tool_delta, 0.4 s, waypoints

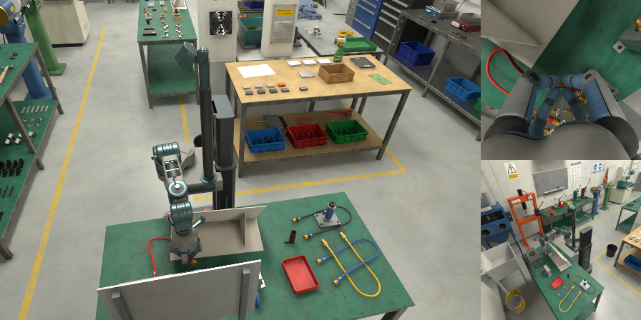R -174 1127 712, -1 100 0, 7 0 -100, 14, tips 0 -16 156, 17 0 157, 0 17 157, -15 0 156. Base. Camera 1271, 2 66 75, 100 -4 0

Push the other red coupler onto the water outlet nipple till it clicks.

R626472509496502556486t500512493i479500488m500479489r518500490 B500500500
